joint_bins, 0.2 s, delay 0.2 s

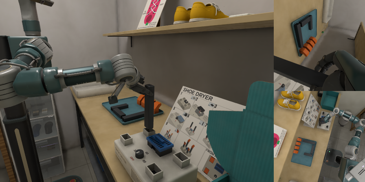R joints 123 110 -118 98 133 -62 -136, 443 -467 286, 83 0 -56, -4 100 -5, 32, tips 16 23 124, 24 70 125, 6 70 125, -10 43 56, -22 41 51. Torso joints 751. Base. Camera 93 -1032 497, 45 84 -30, 88 -48 -1

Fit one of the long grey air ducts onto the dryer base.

135 130 119 127 126 129 126 47 128 128 128 128 128 128 128 128 128 128 128 128 128 128 128 128 128 128 128
